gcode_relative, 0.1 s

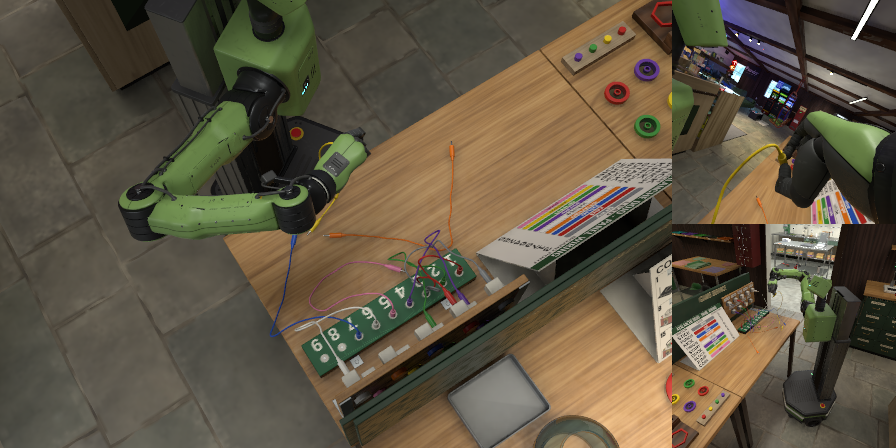R 335 -198 1155, 3 54 -84, 29 80 53, 1, tips 16 34 106, 19 56 108, 6 45 62, -10 43 56. Base. Camera 657 -797 2512, -20 31 -93, 91 41 -6

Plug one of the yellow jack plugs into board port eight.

G91 G1 X-4.1 Y-19.9 Z-8.2 A0.9 B4.4 C2.9 S0.1
